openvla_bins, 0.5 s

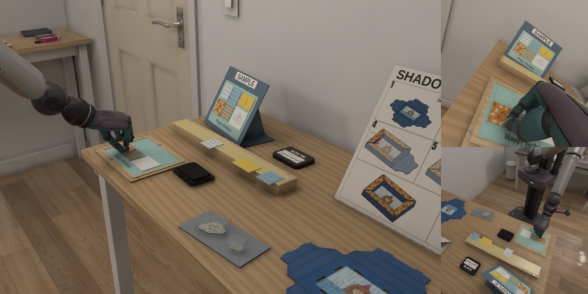R -246 0 1204, 20 78 59, 86 -42 28, 0, tips 15 40 124, 17 51 126, 7 45 62, -10 43 56, -22 42 51. Base. Camera 533, -2 -90 -43

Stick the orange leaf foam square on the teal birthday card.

129 130 131 97 110 168 0 128 128 128 128 128 128 128 128 128 128 128 128 128 128 128 128 128 128
